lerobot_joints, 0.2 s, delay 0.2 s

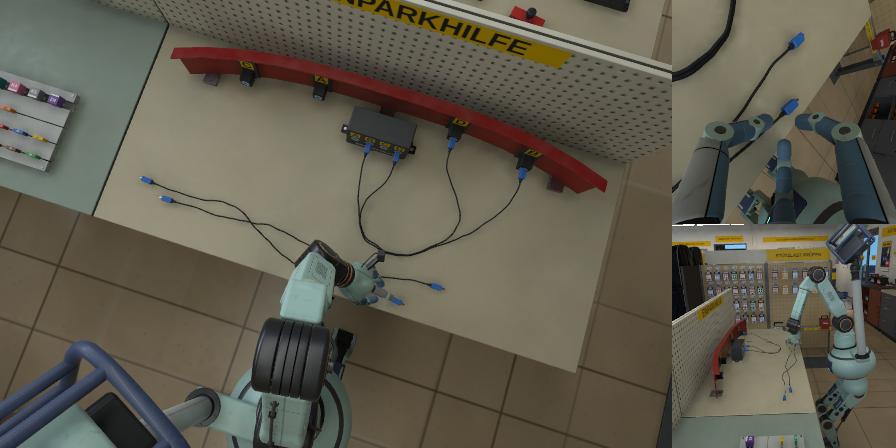R joints -7 16 136 121 -51 37, 290 -126 49, -7 -67 -74, -91 -26 32, 30, tips 0 -23 146, 20 12 146, -20 12 147. Torso joints 259. Base. Camera 275 -9 1193, 13 4 -99, 30 -95 0
{"j1.pos": -7.2, "j2.pos": 15.7, "j3.pos": 136.0, "j4.pos": 120.5, "j5.pos": -50.7, "j6.pos": 36.5, "grip.pos": 21, "thumb_x.pos": 0.0, "thumb_y.pos": -23.0, "thumb_z.pos": 146.3, "index_x.pos": 19.9, "index_y.pos": 11.7, "index_z.pos": 146.4, "middle_x.pos": -19.7, "middle_y.pos": 11.7, "middle_z.pos": 146.8, "t1.pos": 258.8, "forward.pos": 0.0, "left.pos": 0.0, "turn_left.pos": 0.0}

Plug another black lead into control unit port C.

{"j1.pos": -1.9, "j2.pos": 17.5, "j3.pos": 137.5, "j4.pos": 114.2, "j5.pos": -47.1, "j6.pos": 39.0, "grip.pos": 21, "thumb_x.pos": 0.0, "thumb_y.pos": -22.5, "thumb_z.pos": 146.3, "index_x.pos": 20.0, "index_y.pos": 11.8, "index_z.pos": 146.3, "middle_x.pos": -19.7, "middle_y.pos": 11.8, "middle_z.pos": 146.8, "t1.pos": 258.8, "forward.pos": 0.0, "left.pos": 0.0, "turn_left.pos": 0.0}
